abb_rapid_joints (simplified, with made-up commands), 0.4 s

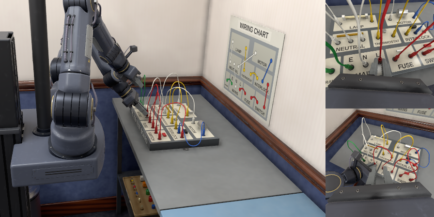R joints -81 49 -20 104 -61 22 91, 362 231 230, 61 33 -72, 47 -88 0, 19. L joints 71 42 37 132 -9 -21 -63, 418 308 63, 67 -19 -72, -27 -96 0, 11. Torso joints 535. Base. Camera 11 -1308 750, 27 89 -37, 96 -27 6
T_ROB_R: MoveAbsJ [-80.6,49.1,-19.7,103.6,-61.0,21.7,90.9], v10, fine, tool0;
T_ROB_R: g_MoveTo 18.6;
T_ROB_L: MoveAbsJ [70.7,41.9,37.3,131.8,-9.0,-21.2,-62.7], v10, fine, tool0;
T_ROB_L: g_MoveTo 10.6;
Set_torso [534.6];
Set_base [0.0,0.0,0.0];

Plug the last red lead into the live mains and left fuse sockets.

T_ROB_R: MoveAbsJ [-80.5,49.1,-19.7,103.6,-60.9,21.8,90.8], v10, fine, tool0;
T_ROB_L: MoveAbsJ [70.2,42.8,36.4,131.4,-9.0,-21.3,-62.9], v20, fine, tool0;
T_ROB_L: g_MoveTo 0.0;
Set_base [0.2,0.2,0.0];
